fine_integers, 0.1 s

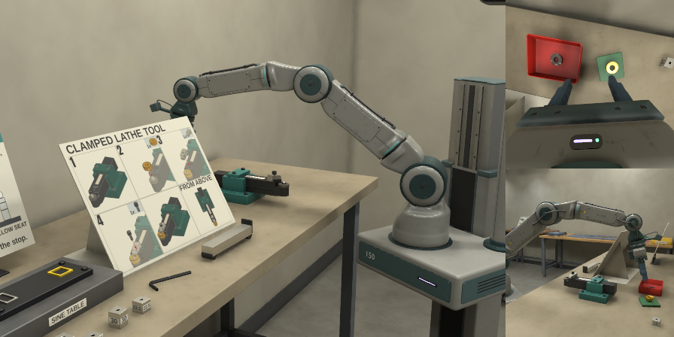R 526 -530 949, 18 -20 -96, -72 -69 1, 70. Base. Camera 1290 1109 1388, -52 -82 -25, -84 54 0
52640,-53008,94934,27642,-11834,3676,6991,0,0,0

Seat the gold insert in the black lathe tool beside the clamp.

48589,-55235,93831,26017,-14965,2941,6991,5,0,4
